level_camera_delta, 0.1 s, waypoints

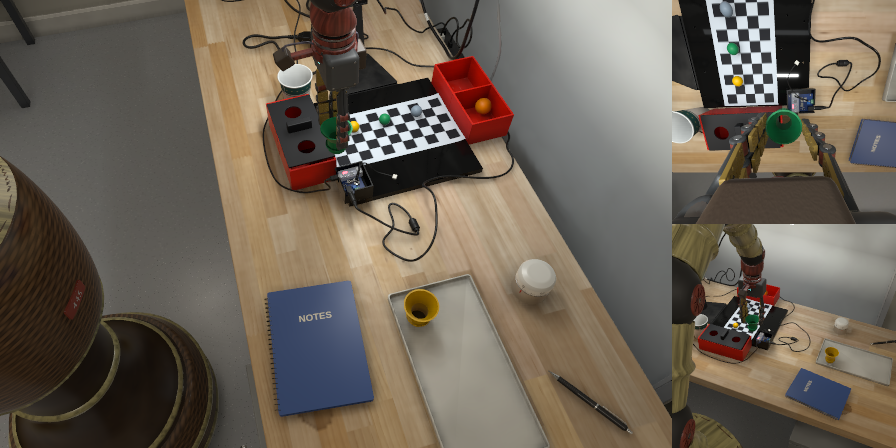R -7 677 656, 1 100 0, 31 -1 -95, 54. Base. Camera 836, -1 83 55, 100 1 0

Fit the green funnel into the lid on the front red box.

R467499547501500500498 B501500500
